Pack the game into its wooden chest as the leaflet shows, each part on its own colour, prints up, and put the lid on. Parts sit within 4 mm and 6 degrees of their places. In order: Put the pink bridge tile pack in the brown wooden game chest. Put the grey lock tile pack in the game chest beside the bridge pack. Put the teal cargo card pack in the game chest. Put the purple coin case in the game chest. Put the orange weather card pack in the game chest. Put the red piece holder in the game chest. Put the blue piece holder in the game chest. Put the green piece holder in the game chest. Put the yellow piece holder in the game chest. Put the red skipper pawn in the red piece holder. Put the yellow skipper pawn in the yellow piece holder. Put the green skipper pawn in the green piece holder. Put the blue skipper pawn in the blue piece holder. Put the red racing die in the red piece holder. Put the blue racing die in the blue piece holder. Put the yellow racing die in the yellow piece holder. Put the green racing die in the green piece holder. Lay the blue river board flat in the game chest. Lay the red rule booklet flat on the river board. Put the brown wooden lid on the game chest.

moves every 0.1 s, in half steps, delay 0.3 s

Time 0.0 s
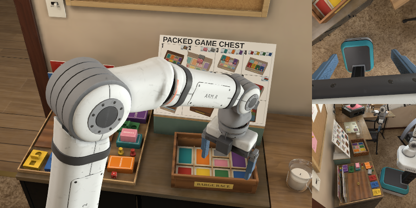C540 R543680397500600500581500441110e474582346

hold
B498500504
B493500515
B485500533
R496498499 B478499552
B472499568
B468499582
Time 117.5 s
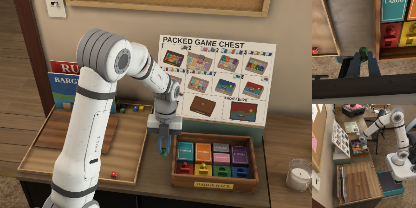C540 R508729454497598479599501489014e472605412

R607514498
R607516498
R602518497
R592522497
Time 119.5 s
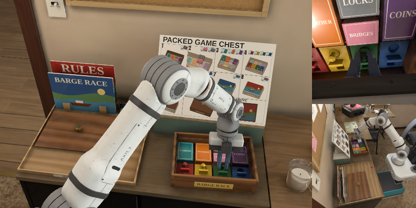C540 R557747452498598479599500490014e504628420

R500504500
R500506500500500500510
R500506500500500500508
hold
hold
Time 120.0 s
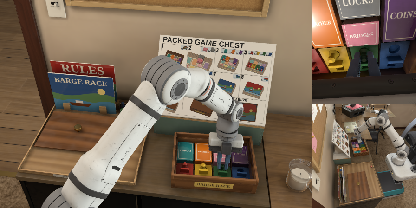C540 R557748452498598479599500490014e504628420

R500494500
R501470506
R496446515500498500500
R466444529501490498500
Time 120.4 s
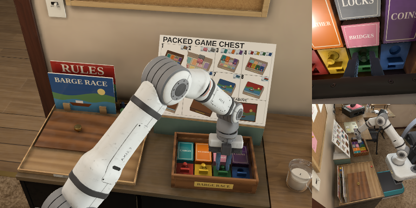C540 R557749452498598479599500490022e504628421

R434460545500482497500
R412474553500478497500
R406482553498478499500
R403486551498476499500
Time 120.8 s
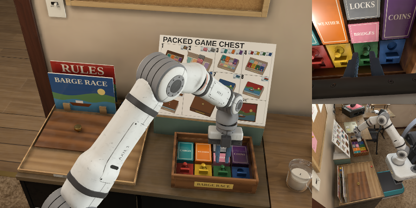C540 R554740455499598479600500492022e500624420

R402488552500476497500
R400490551500476497500
R402488550501476498500
R401490547501476498500
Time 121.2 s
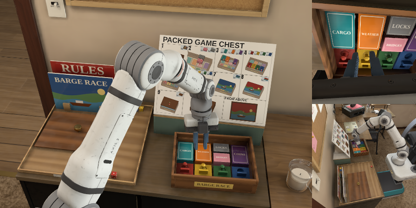C540 R535736467504598479600498509022e487619424

R403488548501478498500
R402488550500476497500
R402490552500476497500
R405492558501476498500
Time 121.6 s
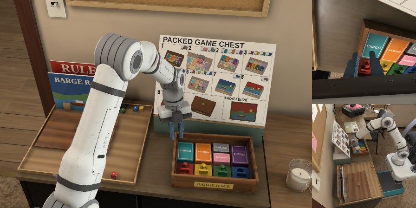C540 R515733478510598480596495526022e475615427

R412494565500474500500
R426500580500472500500
R439506592497472500500
R454514599496472502500
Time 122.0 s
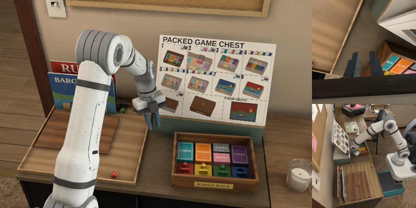C540 R494731489516597482590493543022e464615431

R466518603495472503500
R477520607495472503500
R482518606498472503500
R494514595499468504500
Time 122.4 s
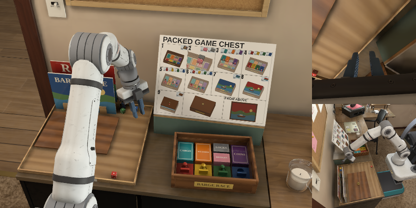C540 R481732508519597484580494560022e457622442

R504510575502464507500
R505512548501462508500
R501516524498464509500
R491518511498464512500
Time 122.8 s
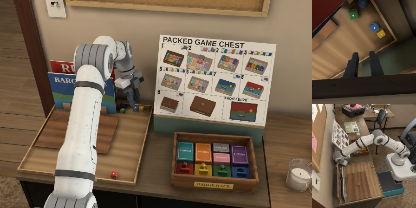C540 R478736530520597485565499576022e456639455

R485518509500466516500
R478512508502470520500
R474508510506474525500
R471504510508480529500
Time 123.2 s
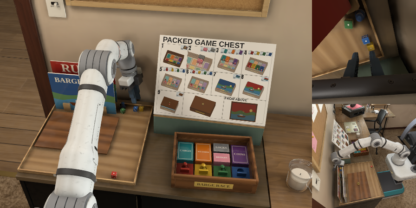C540 R478739537516598489542503591022e457644459

R471500510509486533500
R473498512509490530500
R477496510507494523500
R481496508507496521500
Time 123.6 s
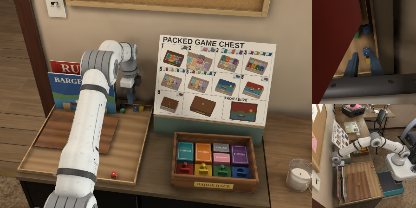C540 R473742539501600494523505597022e459644458

R481496508507496521500
R481496508507498521500
R481498508508498519500
R482500506506498518500
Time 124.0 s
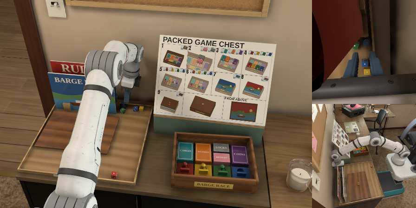C540 R468741541483599500517503598022e461645458

R485502506505500517500
R492504504504500511500
R497502500
hold
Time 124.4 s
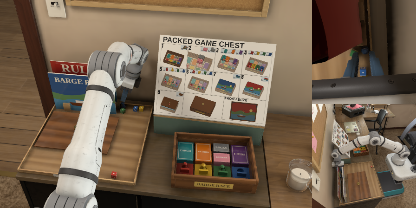C540 R464741543470595504515500599022e464645458

hold
R500518500499502502500
R501534498
R503538500
